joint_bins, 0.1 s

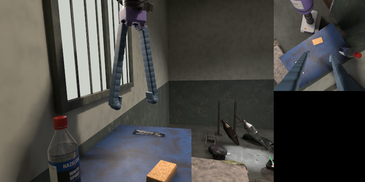R joints -31 25 93 0 61 27, 619 358 251, 1 1 -100, -8 100 1, 126. Torso joints 211. Camera 73 634 371, 88 -46 -14, -47 -88 -4

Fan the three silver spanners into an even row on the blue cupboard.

134 129 130 128 122 112 116 128
